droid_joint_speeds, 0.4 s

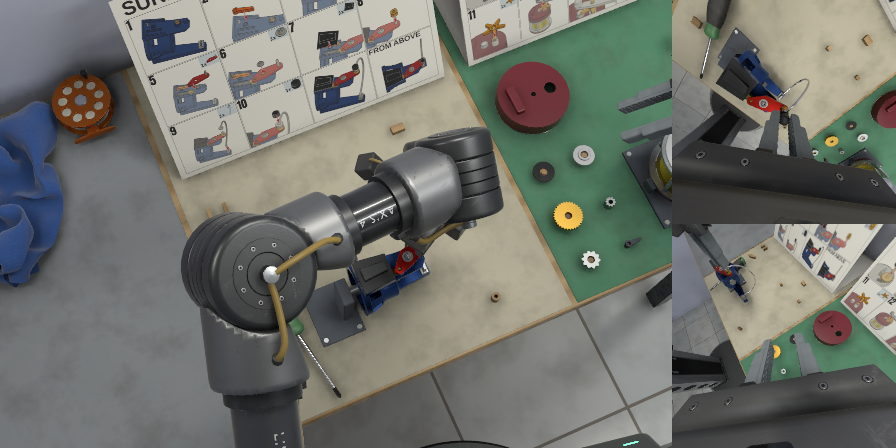R joints 125 71 -124 112 -42 30 -106, 504 -329 213, 24 67 -71, 94 -34 -1, 30. L joints 117 -7 -107 90 -70 26 40, 473 -44 177, 0 0 -100, 53 -85 0, 14. Torso joints 672. Base. Camera 152 192 1372, 29 -10 -95, -36 -93 -1

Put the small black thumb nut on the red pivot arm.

[0.00, 0.00, 0.00, -0.01, 0.00, 0.00, 0.00, 0.73, -0.02, -0.01, -0.01, 0.00, 0.01, -0.02, 0.00, 0.92, 0.000, 0.000, 0.000, 0.000]
